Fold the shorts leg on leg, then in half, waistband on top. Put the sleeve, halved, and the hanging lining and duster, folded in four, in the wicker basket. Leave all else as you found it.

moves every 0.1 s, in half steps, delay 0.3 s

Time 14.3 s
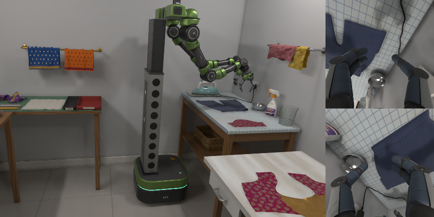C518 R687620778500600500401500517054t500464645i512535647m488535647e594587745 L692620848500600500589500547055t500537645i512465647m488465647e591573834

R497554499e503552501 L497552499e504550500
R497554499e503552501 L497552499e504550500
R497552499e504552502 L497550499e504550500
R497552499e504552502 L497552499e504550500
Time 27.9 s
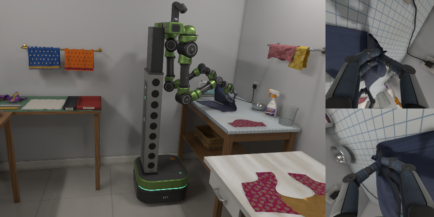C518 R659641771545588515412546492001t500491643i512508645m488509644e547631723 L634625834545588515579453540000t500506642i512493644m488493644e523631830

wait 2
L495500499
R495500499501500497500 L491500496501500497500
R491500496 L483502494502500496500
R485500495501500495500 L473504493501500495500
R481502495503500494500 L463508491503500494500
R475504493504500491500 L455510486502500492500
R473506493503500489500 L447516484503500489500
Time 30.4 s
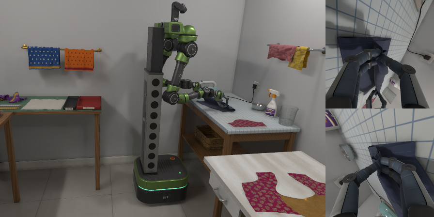C518 R644652766569569523429571498001t500491643i512508644m488509644e521626707 L604649824569569523561428534000t500506642i512493644m488494644e486620857

R500506500501500497500 L497514499501500497500
hold
hold
hold
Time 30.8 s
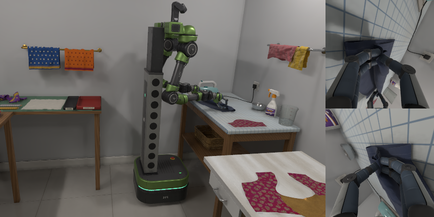C518 R644654766571566525432574499001t500491643i512508644m488509644e520626706 L604654824571566524558426533000t500506642i512493644m488494644e486619858

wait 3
L500500500
hold
hold
R495500499 L496502498
R491502496 L492504498
R488504495 L488506495
R485506495 L486506496
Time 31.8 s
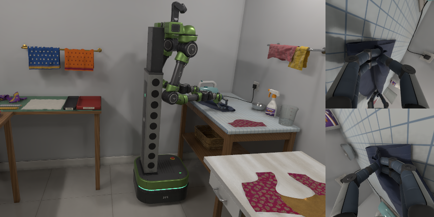C518 R644655766571566524432574499001t500491643i512508644m488509644e520626706 L604655824572566524558425533000t500506642i512493644m488494644e486620858

R488506495 L486506496
R489504497i500482491 L489504497
R496500498t500517491i500488494m500487494 L495500499t500486492i500512494m500511494
R499498498t500502499i500500499m500499500 L500496500t500499500i500500499m500499500
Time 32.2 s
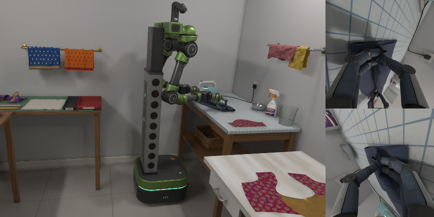C518 R642656766571566524432574499001t500491643i512508644m488509644e518625705 L602656824572566524558425533000t500506642i512493644m488494644e487619860

R503494498t500491502i500509502m500509502 L503494501t500512503i500489502m500489502
Rt500490503i500509502m500510502 L503494501t500512504i500490503
R502492499t500486503i500513502m500514502 L501494502t500518504i500486503m500485502
Rt500493501i500507501m500507501 L500494500t500507501i500494501m500494501
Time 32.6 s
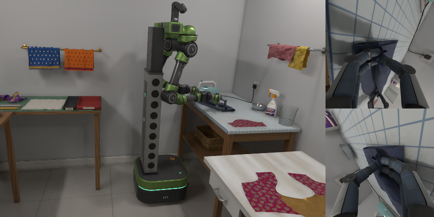C518 R642656765571566524432574499003t500490643i512510645m488510645e518625704 L601656823572566524558425533000t500506642i512492644m488492645e487619860

R499492498t500494500i500507500m500506500 L498492501t500507500i500493500m500493500
L497492499t500502500i500497500m500497500
R498494497t500495500i500505500m500505500 L497492499t500506500i500494500m500494500
R498494497 L497494499t500504500i500496500m500496500
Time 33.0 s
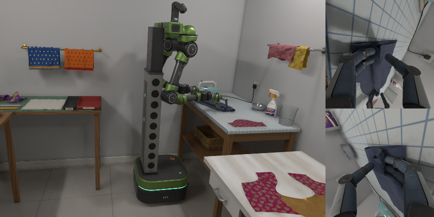C518 R642655765571566524432574499027t500478646i512521647m488521647e518625705 L601655824571566524558425533025t500522646i512480647m488479647e487619860

R498492497t500495500i500505500m500505500 L496494500t500506500i500493500m500494500
R496492498 L496494500t500503500i500496500m500497500
R495492496t500495500i500506500m500506500 L496494500t500506500i500494500m500494500
R495494496i500504500m500503500 L495494499t500503500i500497500m500497500
